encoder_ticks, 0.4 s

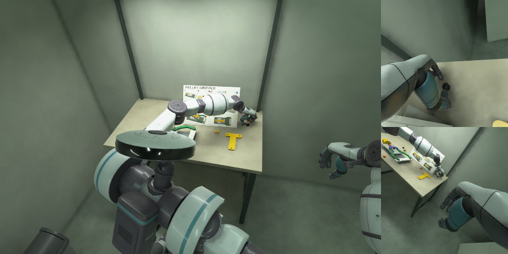R joints 120 93 -60 111 112 -84 -13, 528 -499 384, 0 0 -100, 81 59 0, 28, tips 22 33 153, 34 82 155, 9 82 154. L joints 116 13 -104 46 96 -40 3, 1022 11 15, 0 0 -100, -86 51 0, 20, tips 24 -30 133, 25 -86 135, 9 -54 92. Torso joints 420. Base. Camera -159 -375 1075, 58 46 -67, 58 -81 -6
3419,3106,1371,3310,3319,1094,1904,28,22,33,153,34,82,155,9,82,154,3367,2199,862,2574,3146,1588,2082,20,24,-30,133,25,-86,135,9,-54,92,420,0,0,2048

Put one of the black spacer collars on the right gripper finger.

3418,3105,1371,3310,3318,1094,1904,29,22,33,153,34,82,155,9,82,154,3349,2194,867,2560,3138,1598,2075,20,24,-30,133,25,-86,135,9,-54,92,420,0,0,2048
